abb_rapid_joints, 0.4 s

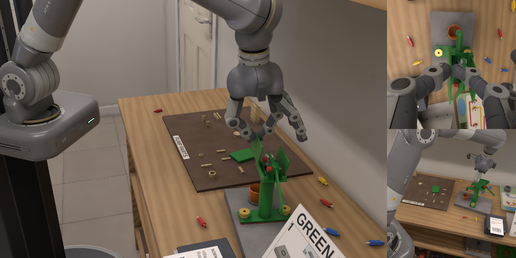R joints -3 28 -11 83 -7 82 -62, 666 -1 258, 5 18 -98, 89 43 12, 0, tips 0 -12 175, 30 94 176, 0 9 177, -30 94 176. Torso joints 740. Camera 818 -793 675, -31 83 -46, 94 35 0
MoveAbsJ [-2.8,27.8,-10.6,83.1,-6.9,81.6,-62.2], vmax, fine, tool0;
g_MoveTo 0.0;
Set_thumb [0.0,-12.0,175.1];
Set_index [30.3,94.1,175.9];
Set_middle [0.0,9.0,177.4];
Set_ring [-30.3,94.0,176.2];
Set_torso [739.7];

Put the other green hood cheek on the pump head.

MoveAbsJ [-0.1,32.2,-10.1,78.1,-6.0,84.1,-65.0], vmax, fine, tool0;
Set_thumb [0.0,-4.1,171.5];
Set_index [30.3,94.2,175.8];
Set_middle [0.0,-4.3,171.5];
Set_ring [-30.3,94.1,176.2];
